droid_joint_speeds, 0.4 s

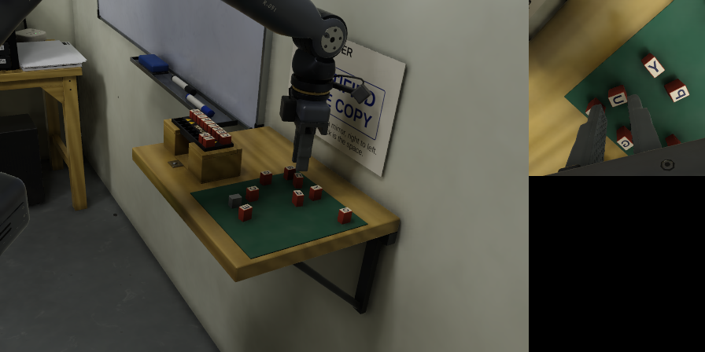R joints 58 60 58 0 63 20, 372 -490 884, -1 1 -100, -97 -22 0, 23. Torso joints 528. Base. Camera -501 -464 1304, 88 3 -47, 9 -99 9

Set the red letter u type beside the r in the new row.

[0.02, 0.04, -0.07, 0.00, 0.04, -0.19, 0.79, 0.000, 0.000, 0.000, 0.000]
